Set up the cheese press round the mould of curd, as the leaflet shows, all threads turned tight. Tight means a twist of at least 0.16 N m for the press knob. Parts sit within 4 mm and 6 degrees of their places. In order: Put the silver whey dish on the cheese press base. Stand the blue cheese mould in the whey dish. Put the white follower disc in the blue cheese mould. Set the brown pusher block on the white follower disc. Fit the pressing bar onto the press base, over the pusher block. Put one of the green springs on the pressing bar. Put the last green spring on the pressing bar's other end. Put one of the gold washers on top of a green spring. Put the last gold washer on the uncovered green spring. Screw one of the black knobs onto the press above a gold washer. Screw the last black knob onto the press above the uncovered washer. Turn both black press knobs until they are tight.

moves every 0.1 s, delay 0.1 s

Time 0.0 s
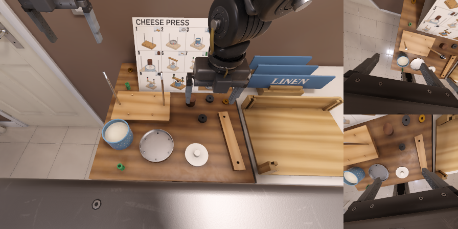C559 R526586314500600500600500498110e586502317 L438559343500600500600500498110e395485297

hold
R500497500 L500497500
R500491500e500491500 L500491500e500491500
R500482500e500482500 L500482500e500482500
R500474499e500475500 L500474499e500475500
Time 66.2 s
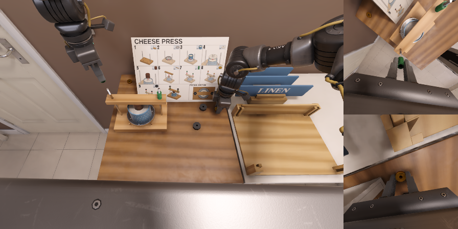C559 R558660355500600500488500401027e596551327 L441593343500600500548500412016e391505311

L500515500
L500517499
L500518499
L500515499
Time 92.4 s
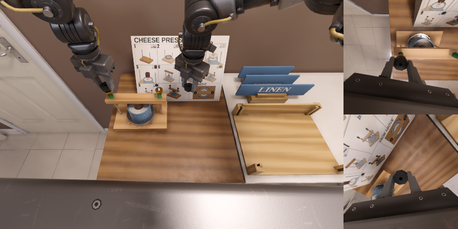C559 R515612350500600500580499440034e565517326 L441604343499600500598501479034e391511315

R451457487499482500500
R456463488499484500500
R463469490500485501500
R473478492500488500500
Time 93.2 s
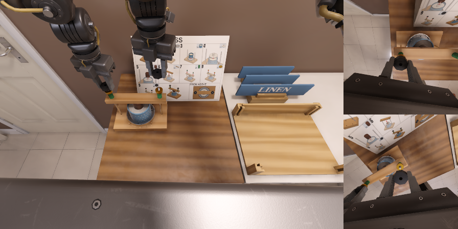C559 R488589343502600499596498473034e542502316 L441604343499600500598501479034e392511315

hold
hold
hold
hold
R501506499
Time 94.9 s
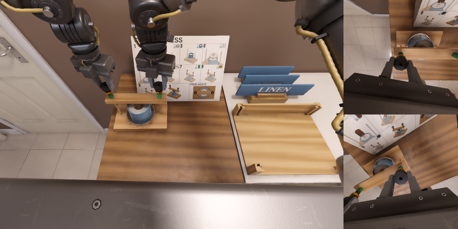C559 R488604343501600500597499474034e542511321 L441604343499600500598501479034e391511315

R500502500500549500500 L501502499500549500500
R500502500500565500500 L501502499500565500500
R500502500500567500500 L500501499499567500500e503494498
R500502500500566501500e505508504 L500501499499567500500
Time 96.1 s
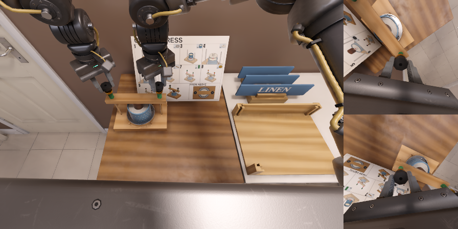C559 R488604343499600500414499449034e544517324 L441605343500600501416500445034e393508314

R500501500500567501500e502500501 L500501501500566501500
R500501500500568501500e501501501 L500501501500567501500e501499501
R500501500500567500500e500500500 L500501501500566501500
R500501500500565501500e500500500 L500501501501565501500
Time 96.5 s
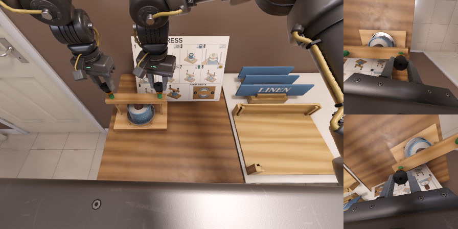C559 R488605343499600500406499534034e545517324 L441605343500600500404500530034e393508315

R500501500500566501500e500500500 L500501501501566500500e499504501
R500501500500566500500e499499499 L500501501501567500500
R500501500500566500500e499501500 L501501501501567500500
R500501500500566500500e499498499 L501501501501567500500
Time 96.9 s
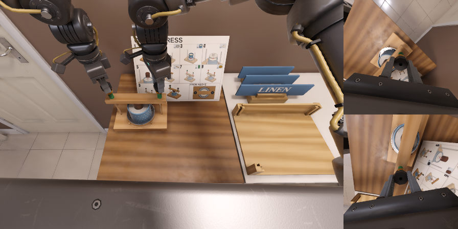C559 R488604343500600501464499593034e544517324 L440605343500600500461500592034e392508314

R500501500500566500500e500501500 L501501501501566500500e500502502
R500501500500566500500e499500500 L501501501501566500500e498507502
R500501500500566500500e499499499 L501501501501566500500
R500501500500566500500e500501500 L501501500500566500500
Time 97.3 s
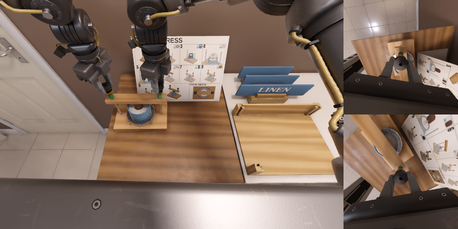C559 R488605343500600501548499588034e544517324 L440605343500600500545500589034e392509315

R500501500500562500500 L501501500500562500500
R500501500500542500500 L501500500500542500500
hold
hold
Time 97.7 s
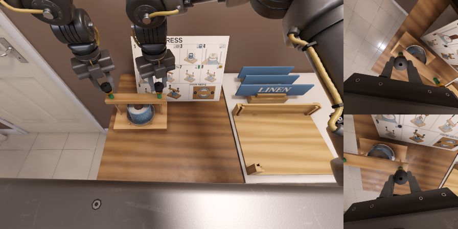C559 R488605343501600500593499537034e544519324 L440605343500600500592501540034e393507314

hold
R500501499500500500511 L501500500500500500511
hold
hold
hold
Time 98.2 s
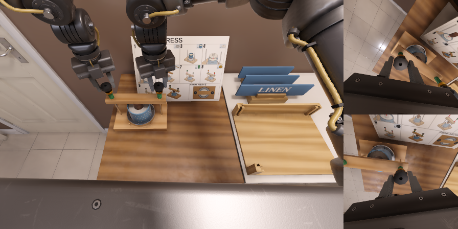C559 R488605343501600500593499536045e544519325 L441605343500600500592500539046e394507315

R500499500500496500500 L500500500500496500500
R500499500500477501500 L500500500501477500500
R500500500500454501500e500489496 L500500500501455500500
R501500500500440501500 L500500499501440500500
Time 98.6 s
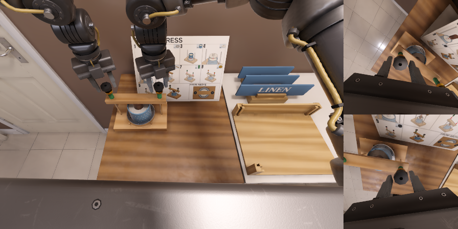C559 R488605343500600500589500545045e544519324 L441605343500600500588500548045e393508315

R501500500500436500500e496483492 L500500499500436500500
R500499500500436500500 L499500499500436500500
R500499499500436500500 L500500500500436499500e496504500
R500500499500436500500 L500500500500436500500
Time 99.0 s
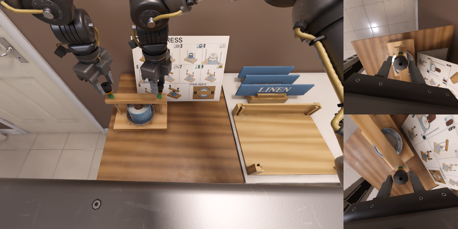C559 R488605343500600500529500596045e543513322 L441605343500600500526500597045e392510315

R500500499500436500500e493485491 L501500500500436500500
R501500500500436500500 L501500500500436500500
R501499501501436500500 L500500500501436500500
R500500500500436500500e497493495 L500500499501436500500e498504501
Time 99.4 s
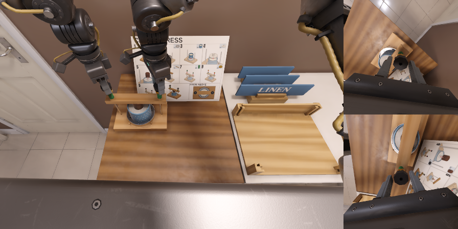C559 R488605343500600500439500579045e540506318 L441605343500600500437500577045e390513316

R500500500500436500500e499498499 L500500499500436500500
R500500500500437500500e501501501 L500500500500436500500
R501500500500436501500e501499500 L500500500500436500500
R500500500500435500500e501500500 L501500500500435500500
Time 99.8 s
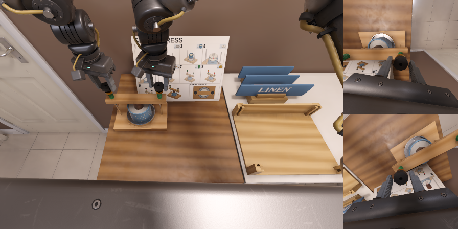C559 R488605343500600500402500518045e540506318 L441605343500600500401500515045e390514316

R500500500500436500500e501502501 L500500500500436500500
R500500500501437500500 L500500500500436500500e502496499
R500500500500436500500e500499499 L500500500500436500500
R500499500500436500500e500500500 L501499500500436500500
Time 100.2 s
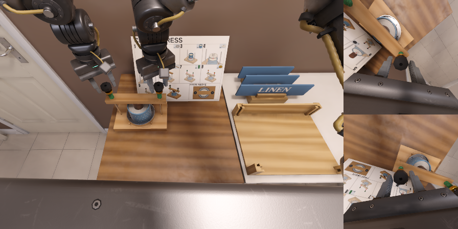C559 R488605343500600500422500438045e540505317 L441605343500600500424500435045e390515316

R500499499500435500500e501501501 L501500499500436500500
R501500500500436500500e501501501 L500500500500436500500
R500501500500436500500e501501501 L500500500500436500500e500500500
R499500500500436500500e500500500 L500500500500435500500e503493498
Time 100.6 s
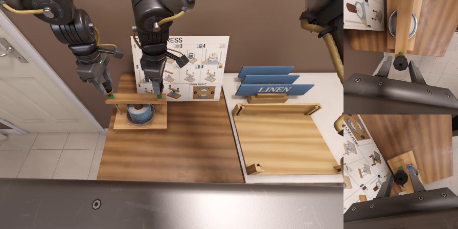C559 R488605343500600500495500400045e539505317 L441605343500600500497500400045e389516316

R500500500500435500500e500500500 L500500500500435500500
R501500500500436500500e500500500 L500499499500436500500
R501500500500439500500e500499500 L500499499500439500500
R500500500500459500500 L500500500500459500500
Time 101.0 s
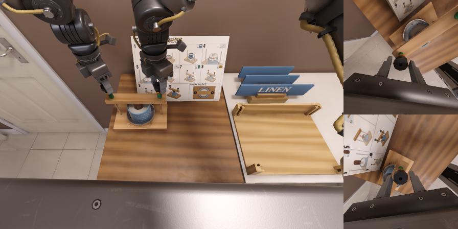C559 R488605343500600500571500429045e539506318 L441605343500600500573500432045e390514316

R499500500500481500500
L500500500500496500500
hold
hold
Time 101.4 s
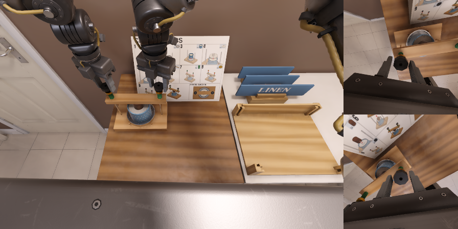C559 R488605343500600500592500460045e539505317 L441605343500600500593500463045e390515316

hold
R500500500500500500480 L500500500500500500480
hold
hold
hold
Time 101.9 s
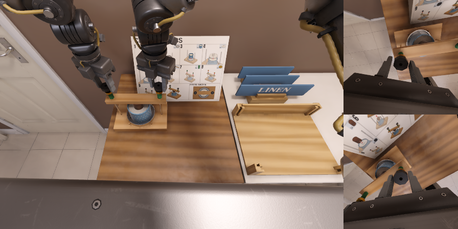C559 R488605343500600500592500460035e539505317 L441605343500600500593500463036e390516316

hold
hold
R500499499500513500500 L500500500500513500500
R500499499500535500500 L500500500500535500500
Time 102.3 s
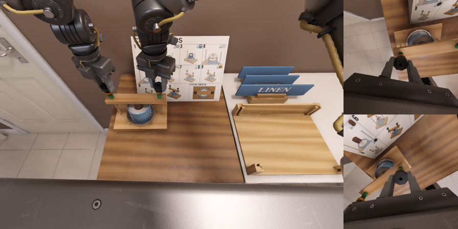C559 R488605343500600500591500459034e539505317 L441605343500600500593500462034e389516316

R500500499500554500500 L500500500500554500500e501494498
R500500499500564500500 L500500500500563500500
R500500499500564500500 L500500500500564500500
R500500499500565500500 L500500500500565500500e503494499
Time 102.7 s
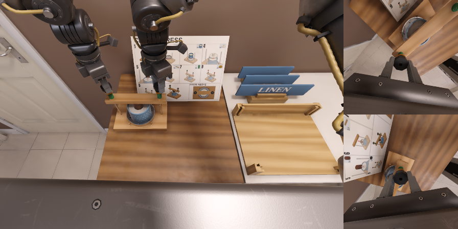C559 R488605343500600500544500410034e541509320 L441605343500600500548500412034e390514316

R500500500500564500500 L500500500500564500500
R500500500500565501500 L500500500500565500500
R500499500500564500500 L500500500500564500500e503495499
R500499500500565500500e503509504 L500500500500565500500
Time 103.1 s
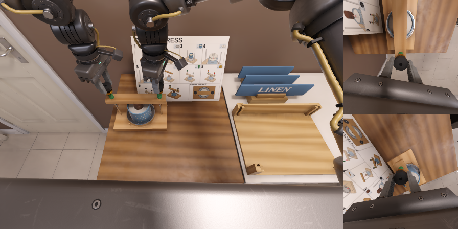C559 R488605343500600500462500407034e543515323 L441605343500600500466500406034e391512316

R500500500500564500500e502504502 L500500500500564500500
R500500500500564500500e500498499 L500500500500564500500
R500500500500564500500e501500500 L500500500500564500500
R500500500500565500500e501498499 L500500500500565501500
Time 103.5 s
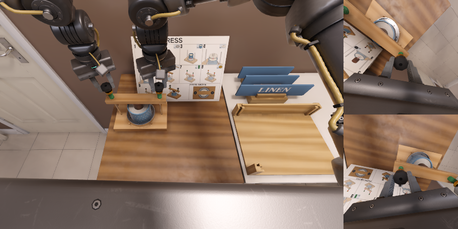C559 R488605343500600500406500466034e544517324 L441605343500600500407500463034e392510315

R500500500500565500500e501499500 L500500501500565501500
R500500500500564500500e501499500 L500500501500565500500e501500500
R500500500500565500500e501501500 L501500501500565500500
R500500500500564500500e501502501 L501500501500564500500e500503501
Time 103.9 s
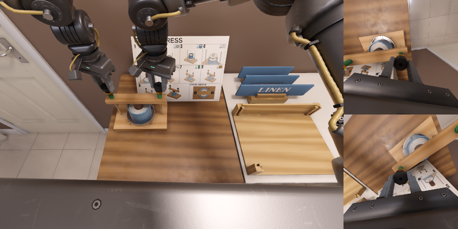C559 R488605343500600500412500548034e544517324 L441605343500600500411500546034e393508315

R500500500500564500500e501499500 L501500500500564501500
R500499500500564500500e501500500 L501500500500564500500
R500499500500565500500e500498499 L501500500500565500500e499502501
R500499500500565500500e501500500 L501500500500565500500
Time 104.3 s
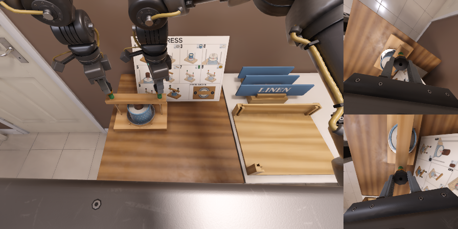C559 R488605343500600500478500598034e544517324 L441605343500600500475500597034e393508315

R500499500500564500500e501499500 L501500500500564500500
R500500500500564500500e501501500 L501500500500564500500
R500500500500564500500e501500500 L501500500500564500500
R500500500500564500500 L501500500500564500500
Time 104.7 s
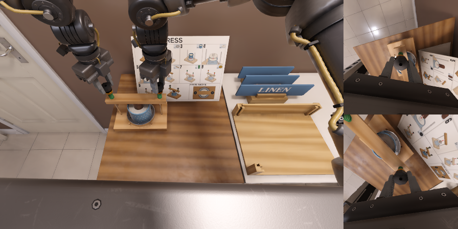C559 R488605343500600500559500581034e544517324 L441605343500600500556500583034e393508315

R500499500500552500500 L501500500500552500500
R500499500500529500500 L501500500500529500500
hold
hold
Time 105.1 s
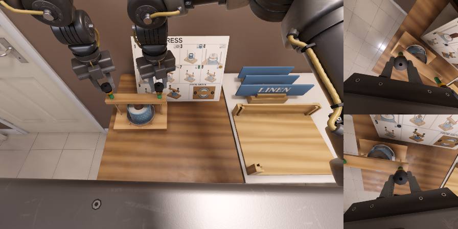C559 R488605343500600500593500536034e545520325 L441605343500600500592500539034e394506314

hold
R500499499500500500511 L501500500500500500511
hold
hold
R501500500
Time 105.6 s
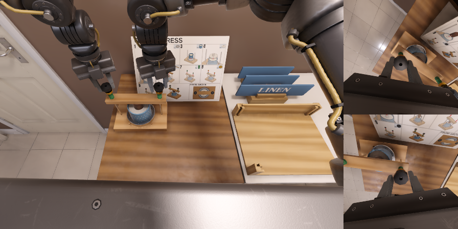C559 R488605343500600500593500536045e545520325 L441605343500600500592500539041e394506314

hold
hold
R500500500500488500500 L499500500500487500500
R500500500500465500500e499488495 L499500500501465500500
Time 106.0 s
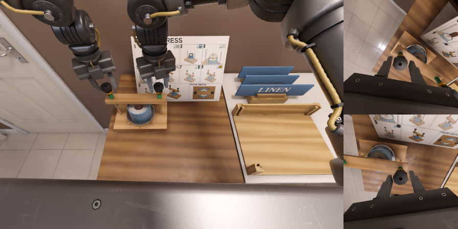C559 R488605343500600500593500537045e545520325 L441606343500600500592500540045e394507314

R500499499500446500500 L500500500501446500500
R500499499500437500500 L501500499500437500500
R500499499500436500500 L500499499500436500500
R501500500500436500500e496485493 L500499500500436500500
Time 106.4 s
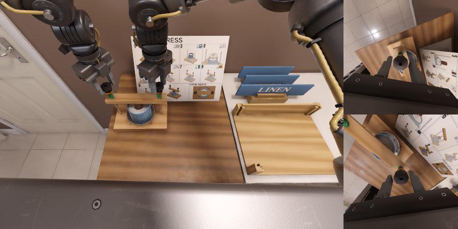C559 R488605343500600500548500588045e544515323 L441605343500600500545500589045e393508315

R501500500500436500500 L500500500500436500500
R500500500500436500500 L501500500500436499500e496504500
R499500500500436500500 L500500499500436500500
R500500500500436500500e493484490 L500500500501436500500
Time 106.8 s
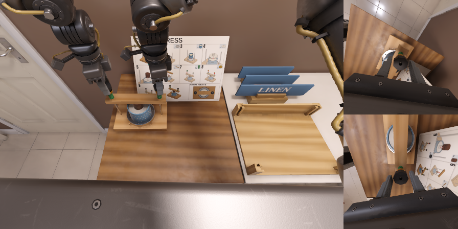C559 R488605343500600500467500594045e542510320 L441605343500600500464500593045e391511315

R500499500500436501500 L500500500500436500500
R501499500500436501500e497492495 L500500500500436500500
R500500500500436500500e501500500 L500500500500436500500
R500500500501436500500e502503502 L500500500500436500500
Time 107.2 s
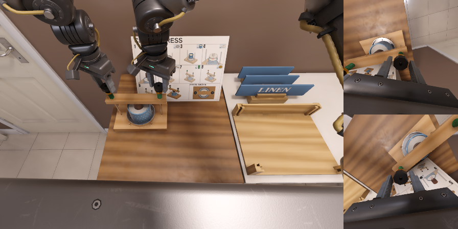C559 R488605343500600500407500537045e539505317 L441605343500600500406500535045e390513316

R500500500501436500500e501500500 L500500500500436500500
R500500500500436500500e501500500 L501500499500436500500
R500500499500436500500e500499499 L501500499500436500500
R500500499500436500500e500499499 L500499500500436500500e500501501
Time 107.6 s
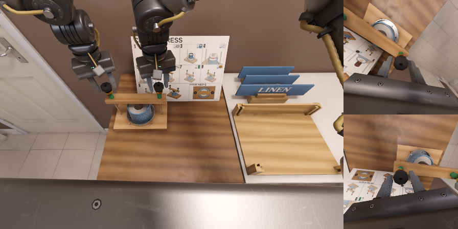C559 R488605343500600500410500456045e540506317 L441605343500600500412500453045e390515316

R501500500500436500500e500500500 L500500500500436500500e503493499
R501499500500436500500e501501501 L500500500500436500500
R500500500500436500500e500501500 L500500500500436500500
R500500500500436500500e500500500 L500500500500435500500
